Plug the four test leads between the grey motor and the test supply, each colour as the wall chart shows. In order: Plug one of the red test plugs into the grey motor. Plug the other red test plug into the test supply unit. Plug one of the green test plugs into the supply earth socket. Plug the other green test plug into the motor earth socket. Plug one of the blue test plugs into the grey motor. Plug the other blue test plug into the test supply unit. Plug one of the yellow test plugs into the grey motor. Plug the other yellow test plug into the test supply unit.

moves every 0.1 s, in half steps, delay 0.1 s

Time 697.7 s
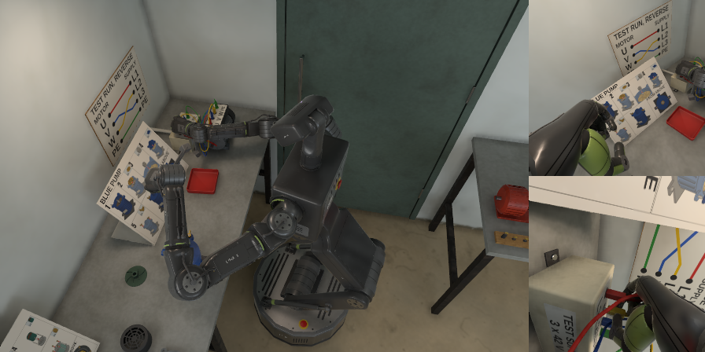C553 R393829578493549587400491497001t516537606i518559608m507546563r489543555l478542551e496806549 L412766445512597523591499458011t518471606i518435608m506456574r490460566l479461559e443751355

R505522503
R505524503
R507526503
R507524503
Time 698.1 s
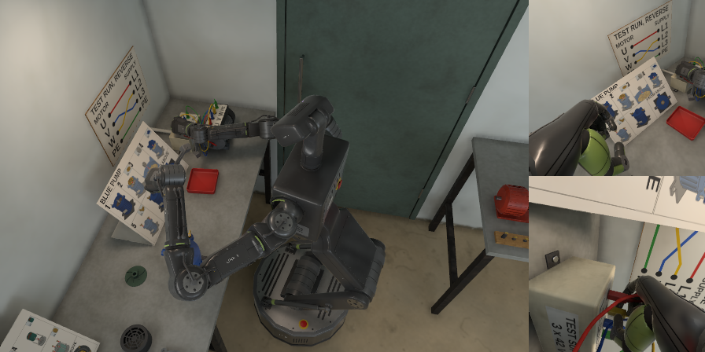C553 R392830578492549587401490497000t514537605i518559609m507546563r489543555l478542551e496806549 L412766445512597523591499458011t518471606i518435608m506456574r490460566l479461559e443751355

R507524503
R507524503
R508524502
R507518503
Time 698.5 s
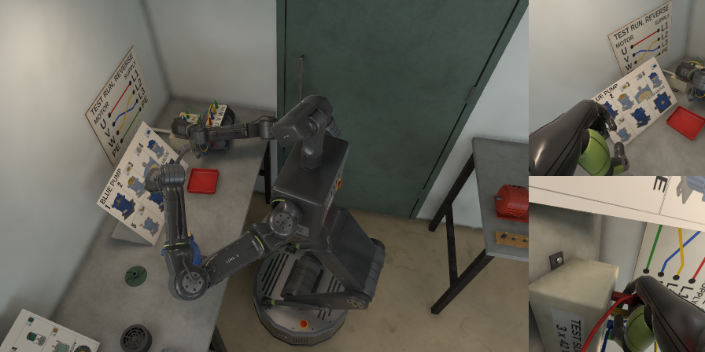C553 R392832578492550586401490497000t514537605i518559609m507546563r489543555l478542551e496807548 L412766445512597523591499458011t518471606i518435608m506456574r490460566l479461559e443751355

hold
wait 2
R507510503
R505504503t506519489m500499500
R505502503501500498500t505513493i503485490m500499503r500499502l500499501
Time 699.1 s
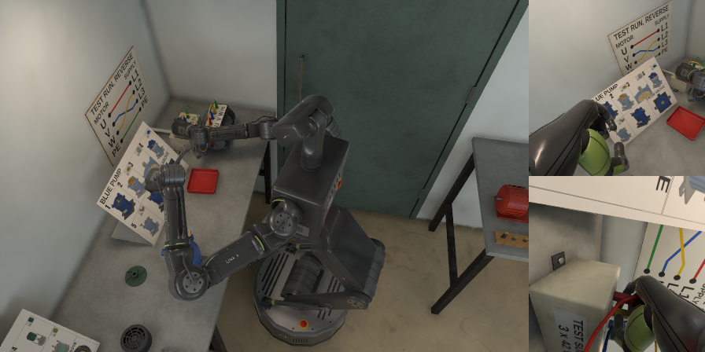C553 R392832578492550586401490497000t514537605i518559609m507546563r489543555l478542551e496807548 L412766445512597523591499458011t518471606i518435608m506456574r490460566l479461559e443751355

Rt504502499i501496496m500499506r501498506l501498505
Rt503493501i499505499m500499510r500499506l501497506
Rt503491502i499506499m500499508r500499504l501498506
Rt502490502i498506500m500500502r500500502
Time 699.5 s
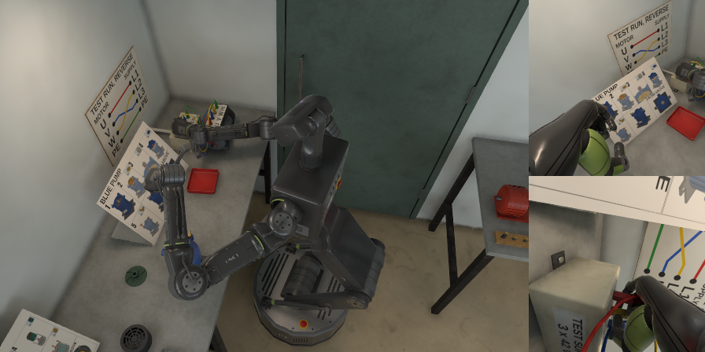C553 R393832578492550586400491497004t517534606i518562607m507544571r490542561l479539556e496807548 L411766445512597523591499458011t518471606i518435608m506456574r490460566l479461559e443751355

Ri499503500m499500503r500500502
Rt501496500i499500500m499500503r500500502l500500502
Ri500499500r500500502
Rt501499500m500501502
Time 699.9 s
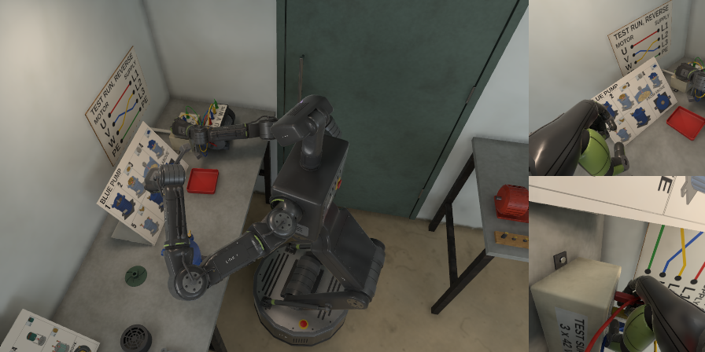C553 R393832578493550587400491497013t517526607i517566608m506543574r490541564l479539559e496807548 L412766445512597523591499458011t518471606i518435608m506456574r490460566l479461559e443751355

R504496502m500501502r500499501
R503476497t501500500r500499501
R502450492t501501500
R499422482m500500499
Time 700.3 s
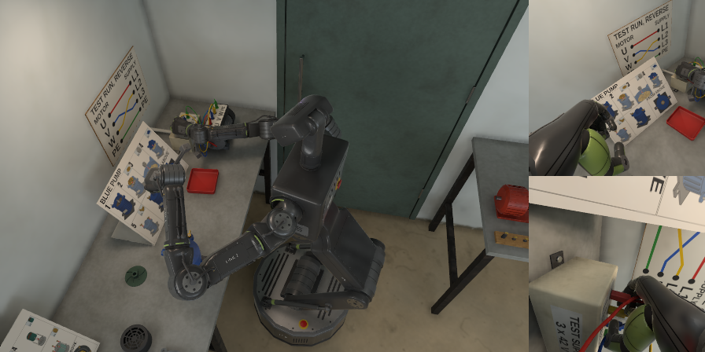C553 R393827577493550587400491497013t518527607i517565608m506544576r490541566l478539560e496806549 L411766445512597523591499458011t518471606i518435608m506456574r490460566l479461559e443751355

R502408477499498502500t499502500e490468513
R514416475493490510500
R529434476486480516500
R540442475481476518500
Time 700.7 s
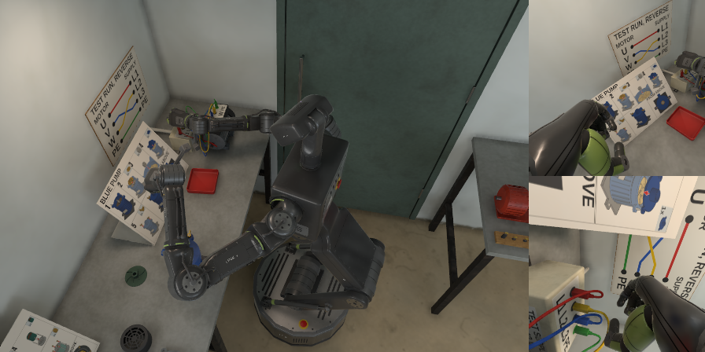C553 R395810571483553583402485489011t518528607i517565608m506544575r490541566l478539560e499803555 L411766445512597523591499458011t518471606i518435608m506456574r490460566l479461559e443751354

R547436469477476516500
R556436455475478511500
R561440444477482503500
R563456435479486493500e515484520
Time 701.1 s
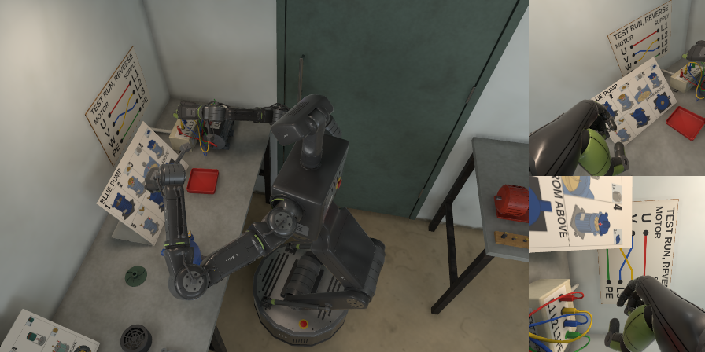C553 R407797561465564569406474477011t517528607i517565608m506544575r490541566l478539560e509802563 L412766445512597523591499458011t518471606i518435608m506456574r490460566l479461559e443751354

R563468430483490484500
R557480434488494479500
R547486442490498478500
R535492457493502481500
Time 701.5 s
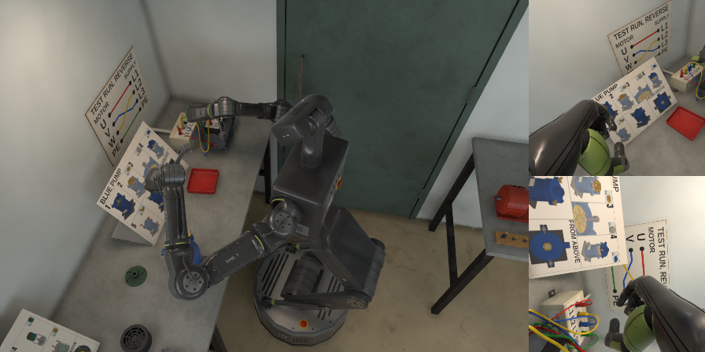C553 R419793547471574561405485474011t517528607i517565608m506544575r490541566l478539560e507799564 L412766445512597523591499458011t518471606i518435608m506456574r490460566l479461559e443751355

R525496470493502486500
R514498484497502492500
hold
hold
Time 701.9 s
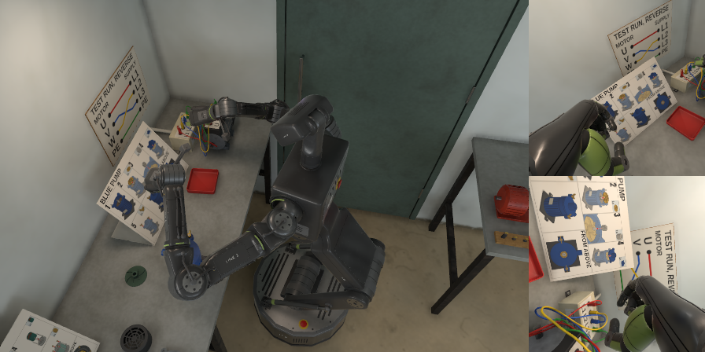C553 R422793543477577559404490475011t517528607i517565608m506544575r490541566l478539560e504798563 L411766445512597523591499458011t518471606i518435608m506456574r490460566l479461559e443751355

hold
hold
hold
hold
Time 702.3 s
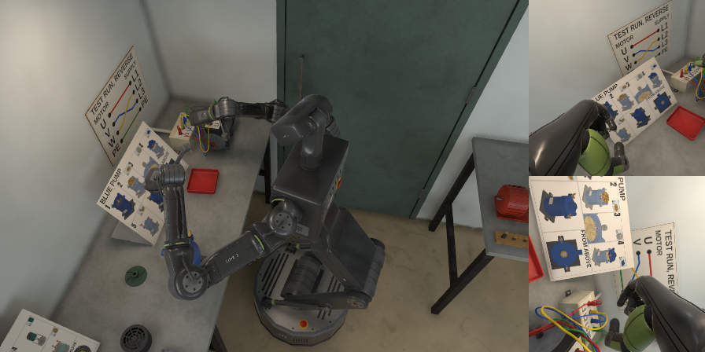C553 R422793543477577559404490475011t517528607i517565608m506544575r490541566l478539560e504798563 L412766445512597523591499458011t518471606i518435608m506456574r490460566l479461559e443751355

hold
hold
hold
hold
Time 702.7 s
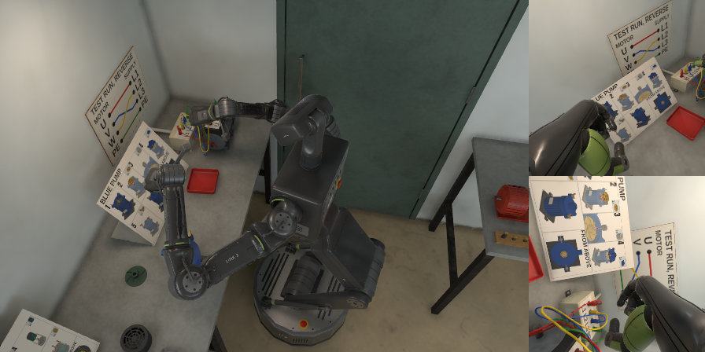C553 R422793543477577559404490475011t517528607i517565608m506544575r490541566l478539560e504798563 L412766445512597523591499458011t518471606i518435608m506456574r490460566l479461559e443751355

done
